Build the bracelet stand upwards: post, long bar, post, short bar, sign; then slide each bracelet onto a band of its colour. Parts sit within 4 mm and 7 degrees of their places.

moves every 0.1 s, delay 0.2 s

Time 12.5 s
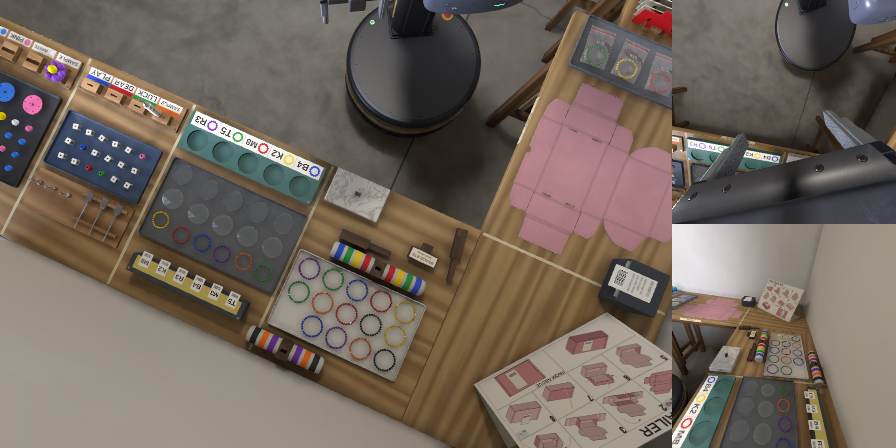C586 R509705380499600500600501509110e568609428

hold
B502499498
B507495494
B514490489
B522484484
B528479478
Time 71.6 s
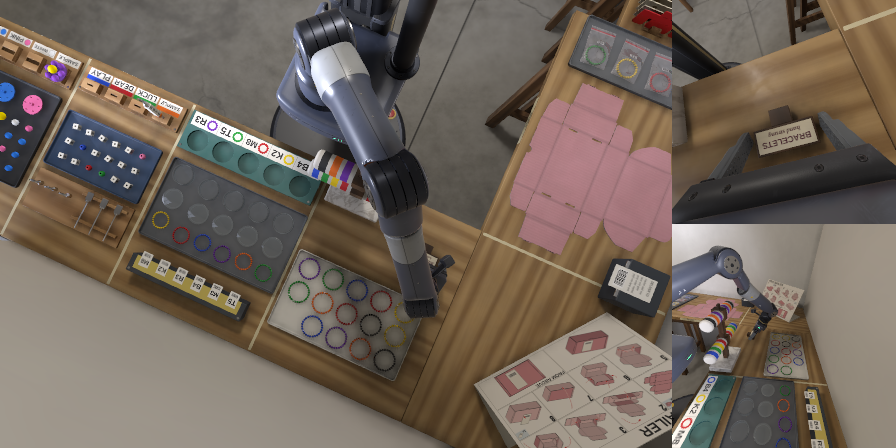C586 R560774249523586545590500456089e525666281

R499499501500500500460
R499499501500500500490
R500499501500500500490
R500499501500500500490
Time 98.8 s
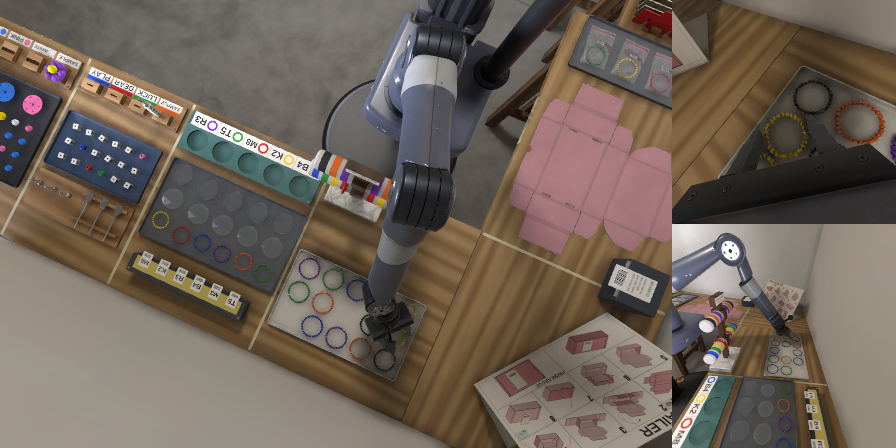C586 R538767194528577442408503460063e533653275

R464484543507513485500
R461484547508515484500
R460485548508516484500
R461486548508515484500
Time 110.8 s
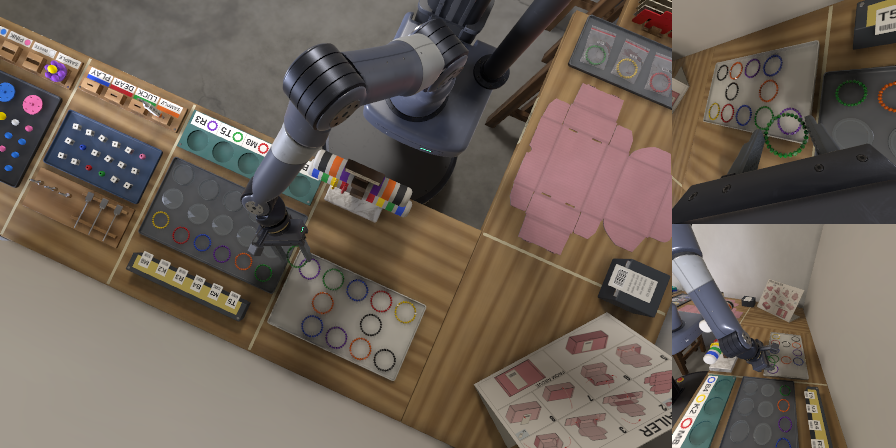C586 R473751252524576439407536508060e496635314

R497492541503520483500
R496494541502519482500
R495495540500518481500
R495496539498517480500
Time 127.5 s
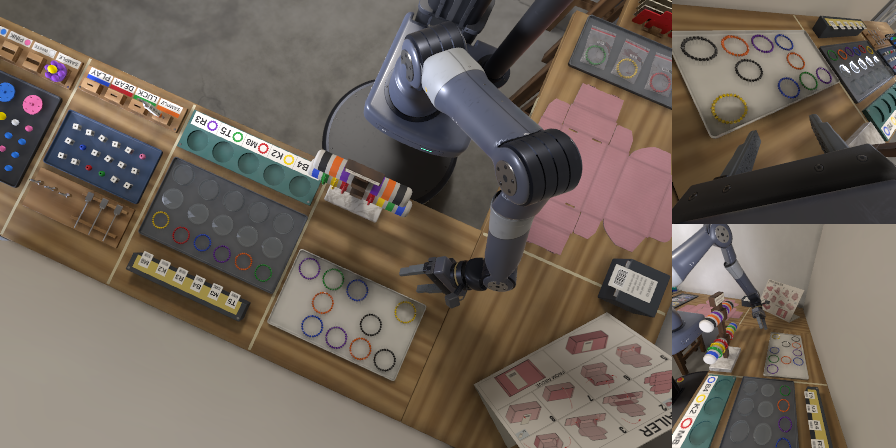C586 R546756228431571485439453564072e573645282

R498509467479514489500
R499509470481513489500
R499509474483511490500
R499510481488508493500
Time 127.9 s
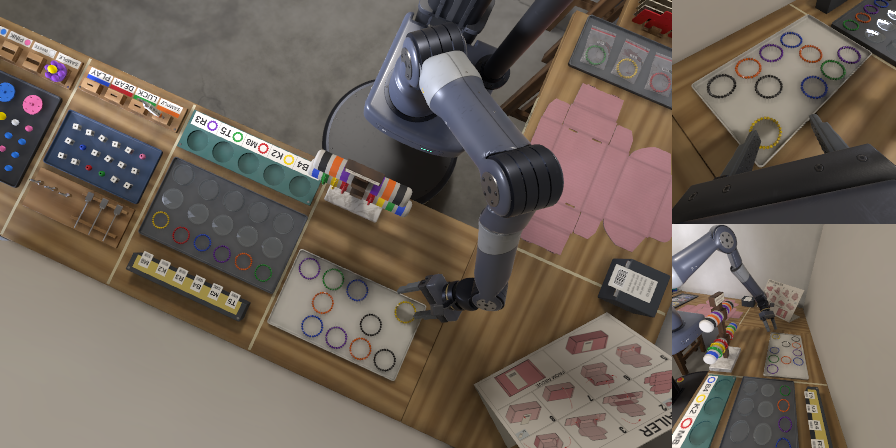C586 R546761214439576477450485585072e570649278

R499511490493505496500
R500507496496502498500
hold
hold
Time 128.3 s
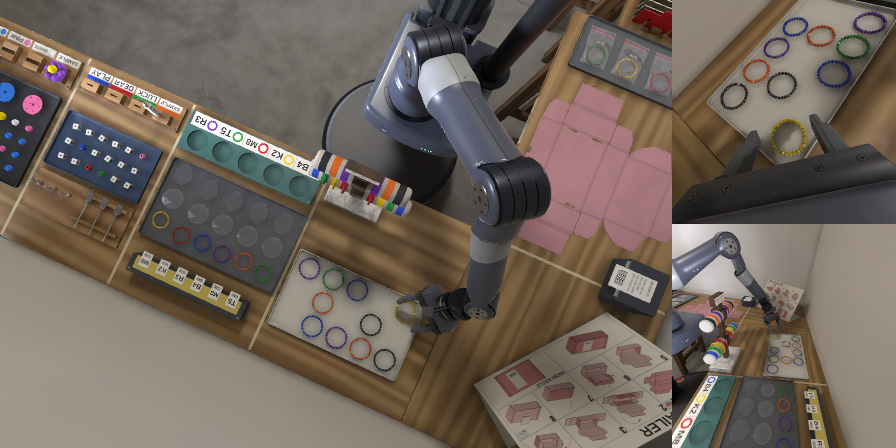C586 R545765208442577473457500590072e568653275

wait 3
R500499501
hold
hold
R500506501
R499513502500501500500
R499515502
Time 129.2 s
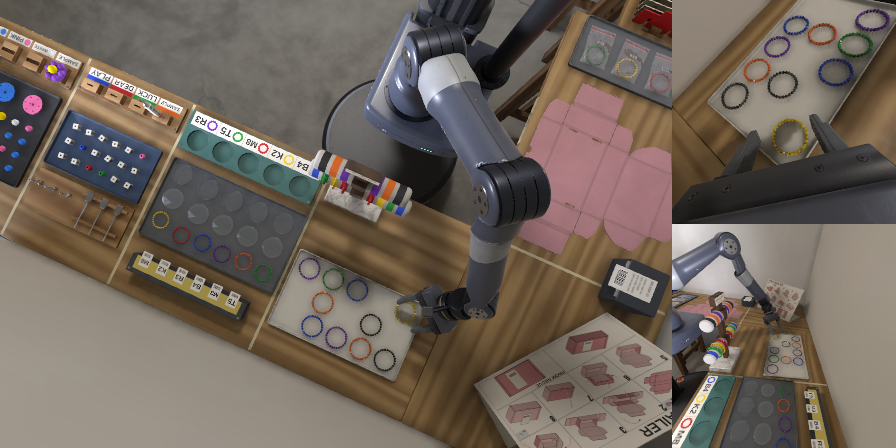C586 R545766208442577472457500590072e569654275

R499513501
R500510501
R500508501
R500505501
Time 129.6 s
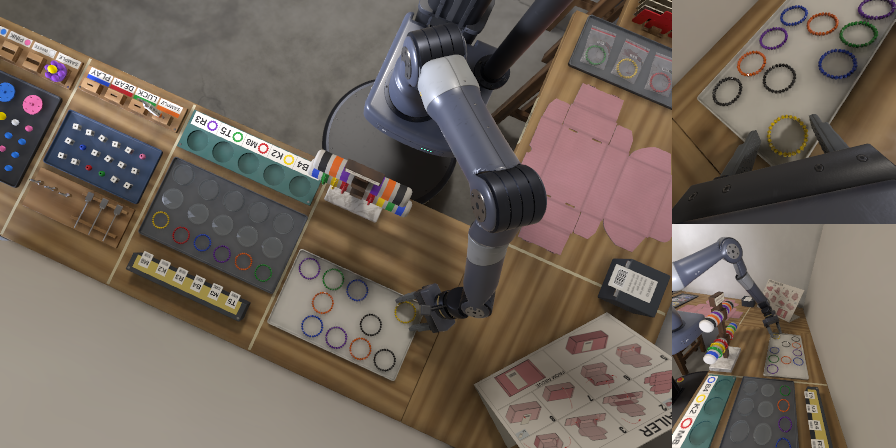C586 R545772208442577473458500591072e569659273

hold
R499500501
R499500501500500500486
hold
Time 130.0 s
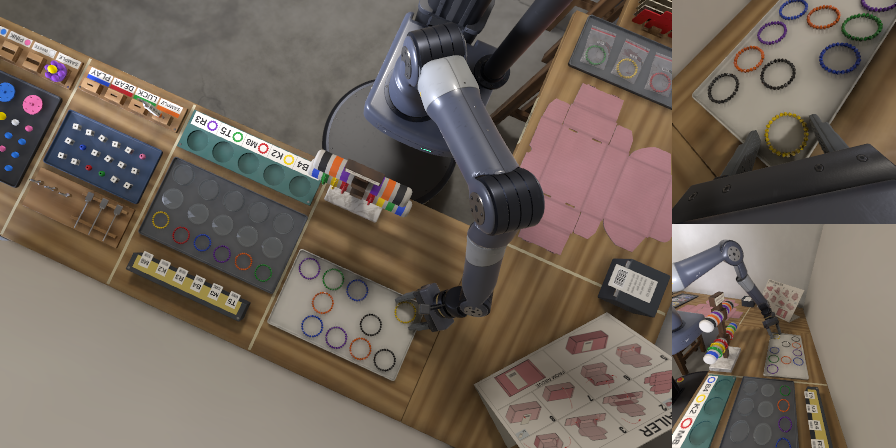C586 R545773208442577473458500591072e569660272

hold
R499500502501500500500
hold
hold
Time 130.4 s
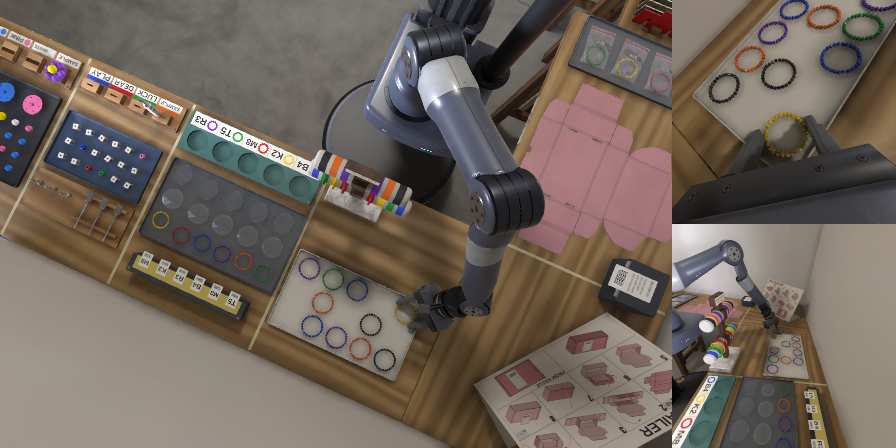C586 R545773208442577472458500591062e569660272

R499491502
R499482504502499501500
R501479510506496503500
R502483518511492506500
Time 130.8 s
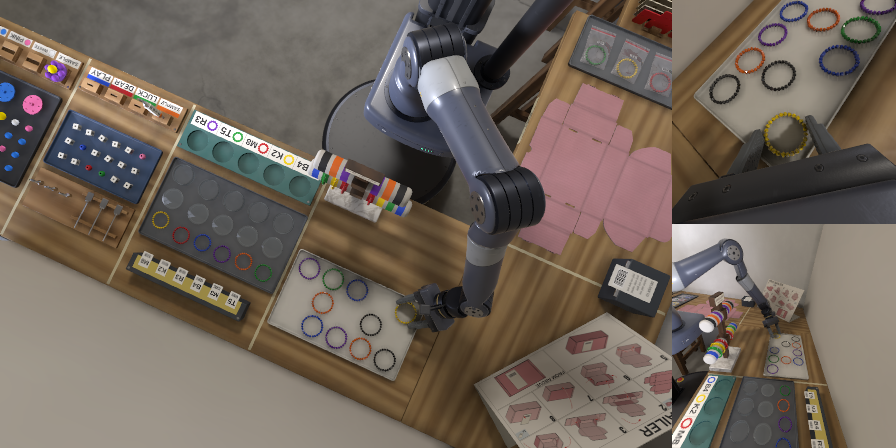C586 R545770209442577473457499590062e569657274

R503485525515489509500
R503486530518487510500
R504487532519487511500
R504488532520487511500
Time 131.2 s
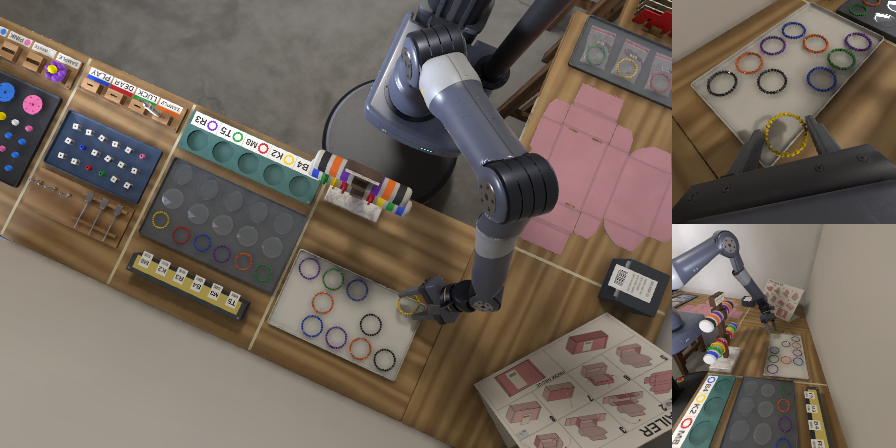C586 R547763218436574480445475580062e572651278

R504488531520487511500
R503488531520486510500
R503489532520486510500
R503489531519487511500
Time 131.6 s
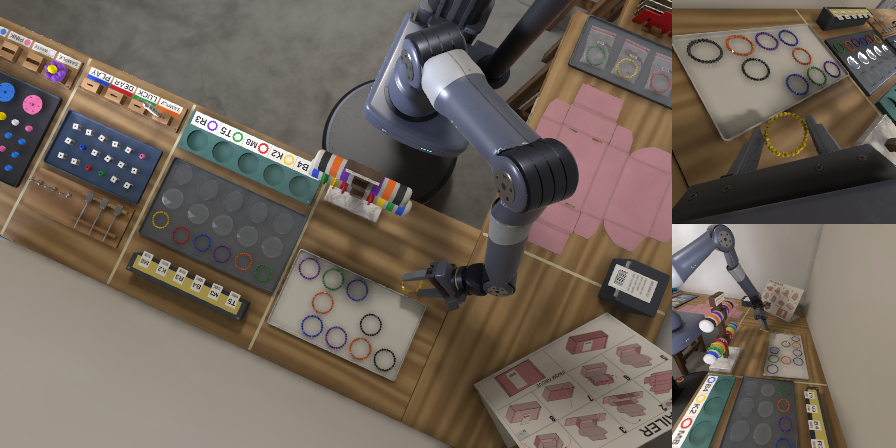C586 R549758234427568488437442551062e576647282

R504489531520487511500
R504489530520487510500
R503488531520487510500
R503488531519487511500
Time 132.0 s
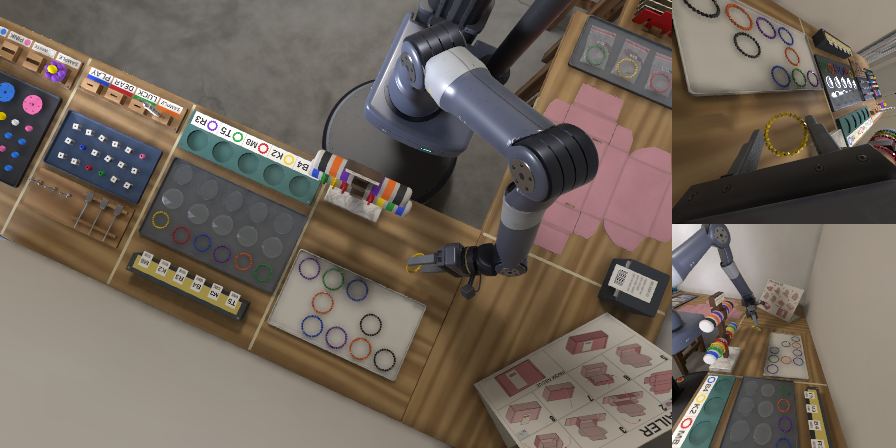C586 R551754245420560491440423521062e582644286

R503489531520487511500
R503489530520487511500
R502489529520487510500
R502489529519488510500
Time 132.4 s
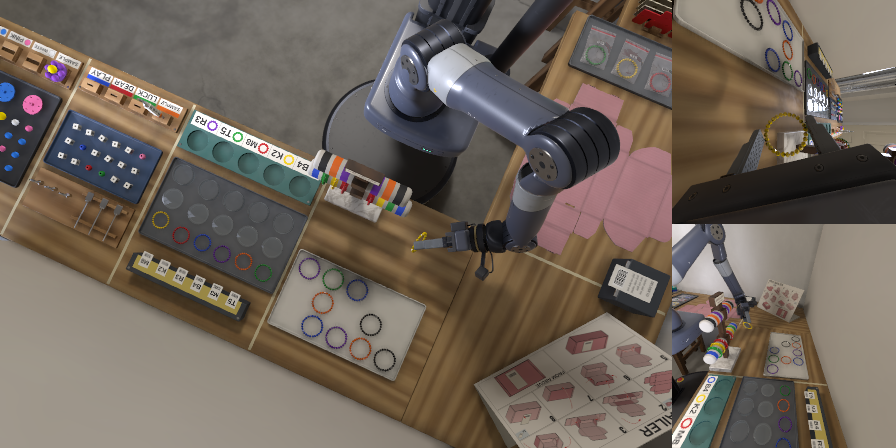C586 R553749258413549490453413485062e588642291

R500490527518489510500
R498491524516490509500
R494493519511493506500
R492496513507496503500
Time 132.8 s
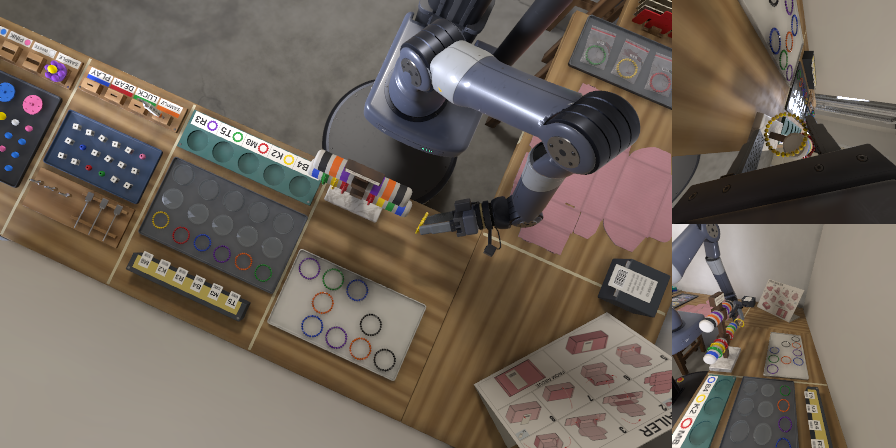C586 R553745270409539486471416455062e594641296

R494498507503498502500
hold
R500500500500500500500
hold
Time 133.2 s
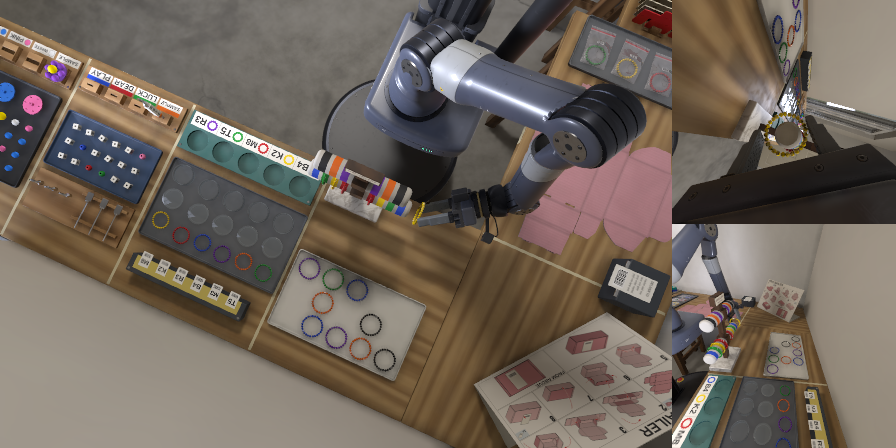C586 R551744273408536485476418448062e594640297

R499500501
R498500501
R494500502
R490500504
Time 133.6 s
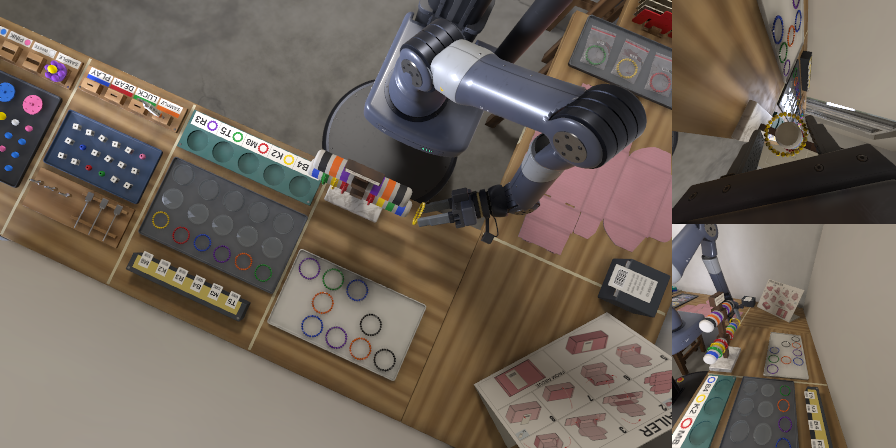C586 R551744273408537485476418448062e594640297

R489500505500500499500
R488500505
R488500505
R488500506
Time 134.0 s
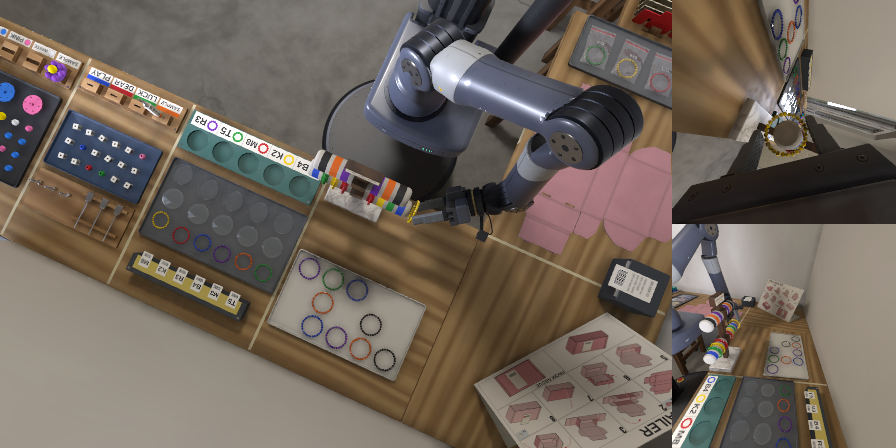C586 R547744275409537485475418448062e592639296

R487500506
R485500507
R482499509
R480499509
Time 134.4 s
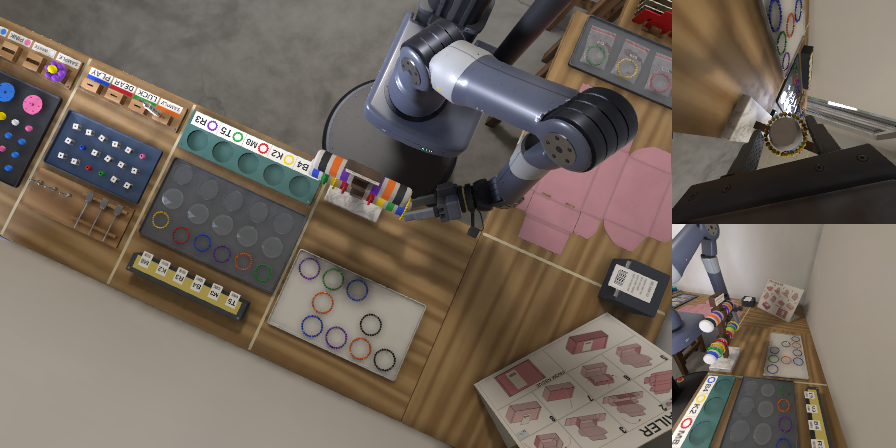C586 R540745278409537485475418448062e590639295

R479500509
R480500510
R482499509
R485499507
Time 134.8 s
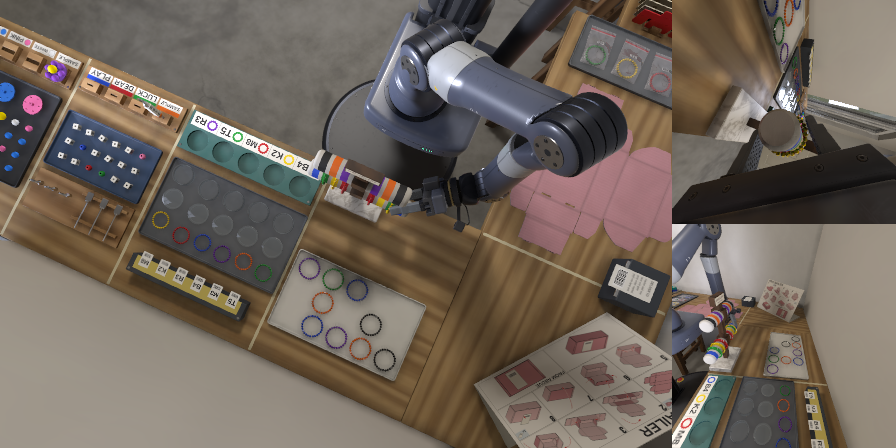C586 R533745281409537485475418448062e585638293

R492500504
R497500502
hold
hold
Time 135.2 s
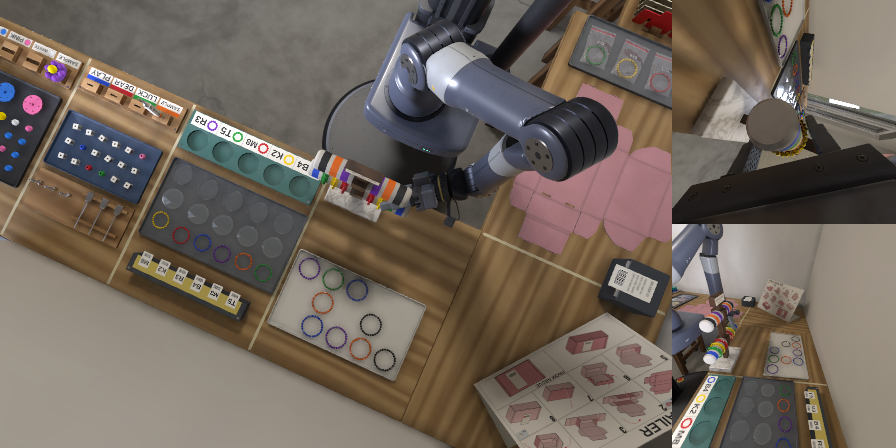C586 R529745283408537485475418448062e583638292

hold
hold
R499500500
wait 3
R499500501499500500515
hold
hold
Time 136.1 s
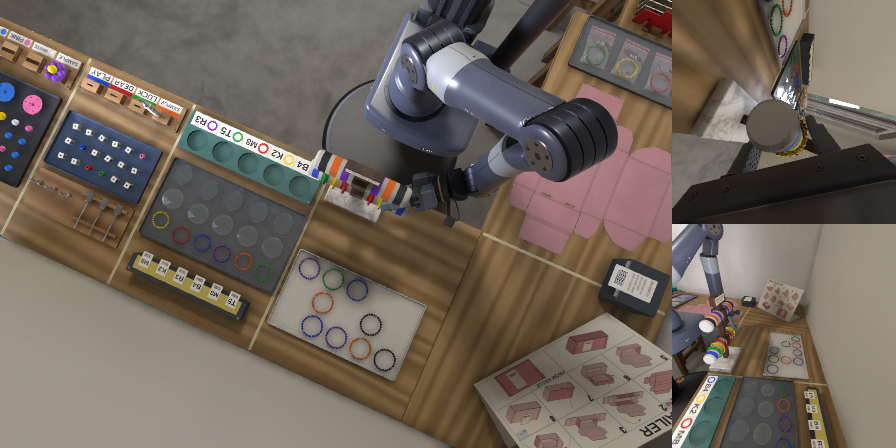C586 R529745283408537485475418448062e583638292

hold
R504499498
R514500494
R523500490
